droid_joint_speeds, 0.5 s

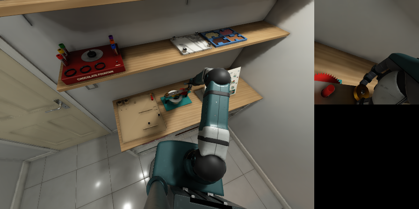R joints 2 62 79 2 0, 742 -15 175, 0 0 -100, 100 -4 0, 10, tips 9 30 124, 21 65 126, 7 45 70. Torso joints 886. Base. Head 10 58. Camera 8 184 963, 52 9 -85, 17 -99 0

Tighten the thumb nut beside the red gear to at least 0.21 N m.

[0.00, 0.00, 0.00, 0.00, 0.00, 0.85, -0.004, -0.044, 0.008, -0.008, 0.043, 0.011, 0.000, 0.000, 0.000, 0.000, 0.000, 0.000, 0.000, 0.00, 0.00]
